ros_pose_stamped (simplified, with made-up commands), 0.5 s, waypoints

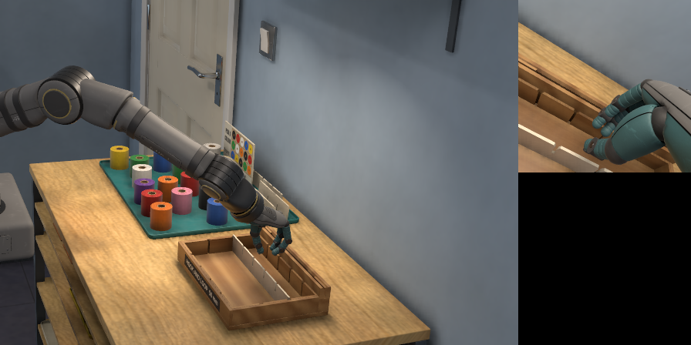R 585 -298 82, 8 24 -97, 99 -13 5, 14, tips 13 26 105, 17 52 106, 3 52 105. Base. Camera -69 -1665 803, 39 85 -35, 92 -39 7
pose: {position: {x: 0.5852, y: -0.2977, z: 0.0815}, orientation: {x: -0.745, y: -0.655, z: -0.111, w: 0.063}}
gripper: {position: 0.0136}
thumb: {thumb_x: 0.0127, thumb_y: 0.0261, thumb_z: 0.1048}
index: {index_x: 0.0172, index_y: 0.0523, index_z: 0.1057}
middle: {middle_x: 0.0032, middle_y: 0.0523, middle_z: 0.1050}
base: {forward: 0.0000, left: 0.0000, turn_left: 0.000}

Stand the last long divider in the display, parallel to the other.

pose: {position: {x: 0.6780, y: -0.1060, z: 0.0898}, orientation: {x: -0.720, y: -0.684, z: -0.119, w: 0.005}}
gripper: {position: 0.0144}
thumb: {thumb_x: 0.0132, thumb_y: 0.0259, thumb_z: 0.1048}
index: {index_x: 0.0172, index_y: 0.0529, index_z: 0.1055}
middle: {middle_x: 0.0033, middle_y: 0.0524, middle_z: 0.1050}
base: {forward: 0.0001, left: -0.0001, turn_left: -0.001}
